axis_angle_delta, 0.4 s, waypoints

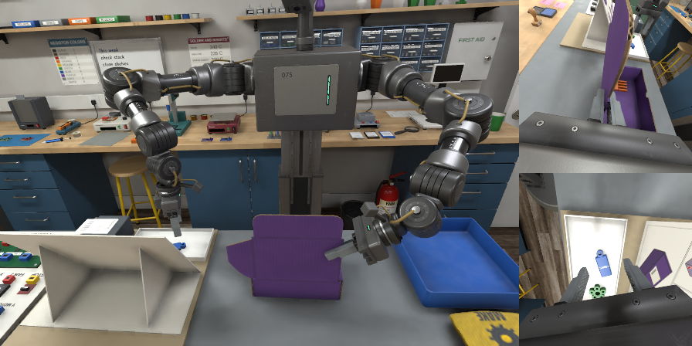R 463 -406 116, 0 1 -100, 95 30 1, 63. L 633 31 175, -7 -84 -54, -100 8 0, 7. Base. Camera 1164 -74 673, -88 -9 -47, -7 100 -5

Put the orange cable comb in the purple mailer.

right position: -0.6 -2.4 0.0; rotation: -0.31 0.02 0.95 1.6
left position: 0.1 0.3 -0.4; rotation: 0.49 -0.87 0.11 0.3; gripper: 0.0
